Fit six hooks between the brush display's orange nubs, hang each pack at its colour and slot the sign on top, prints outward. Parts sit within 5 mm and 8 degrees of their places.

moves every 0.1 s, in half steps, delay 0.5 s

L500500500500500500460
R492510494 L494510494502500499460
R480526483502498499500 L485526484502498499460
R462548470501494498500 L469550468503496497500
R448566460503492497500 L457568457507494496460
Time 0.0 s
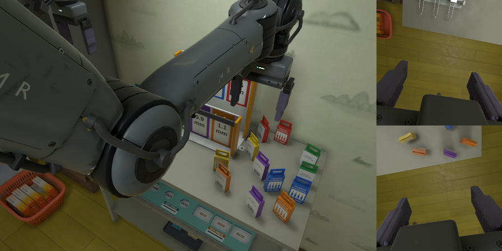C541 R536591368500600500584500445094e480543297 L417584439500600500584500445094e376544363

R437578450505490496500 L449582449511494495466
R434584447505488496500 L448586447512492492500
R434584449505486496500 L446586447514490491500
R432584450507486496500 L446586447517490493500
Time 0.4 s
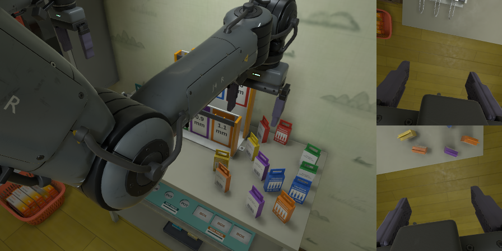C541 R533595366500600501584500446094e478545295 L414588437501600501584500446081e374546361

R432582448507486496500 L444586446515490493500
R431582446508486498500 L444584446514490491500
R435580447506486498500 L446584446516490491500
R435578447506488498500 L444582446516490491500
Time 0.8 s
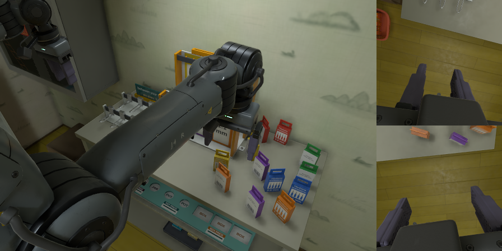C541 R519612355503600504589499454094e466553281 L403606426505599510587500451040e360554346

R446564454504492501500 L444582446515490493500
R460546466502496501500 L444584446515490493500
R480526483 L444584448513492494500
L447582449511492496500
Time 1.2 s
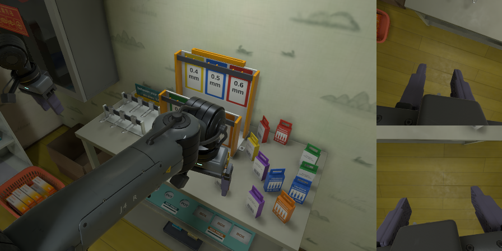C541 R504631343505599510593499463094e453557266 L391625414509597522591501458040e334555334

L458568459510494497500
R502500499 L469548468
L482528482502498499500
hold
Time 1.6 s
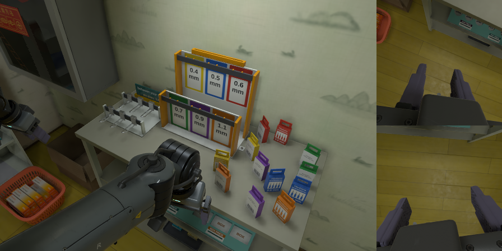C541 R493643334504599513595500469094e446556256 L378644401512593533594500466040e316550327

hold
hold
L498500501
B503500499
